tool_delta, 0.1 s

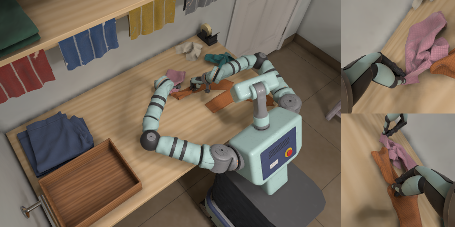R 152 1237 999, -2 100 1, -83 -2 55, 0, tips 19 44 101, 20 55 108, 4 32 99. L -43 1224 969, 0 100 1, 42 1 -91, 0, tips 11 -29 104, 18 -39 104, 4 -40 105. Base. Camera 2052, 1 83 56, 100 -2 0

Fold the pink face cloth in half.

R499499509502499500500t498523485i495463483m500499499 L493500502500500500500t507465481i496522486m501510493 B500500500
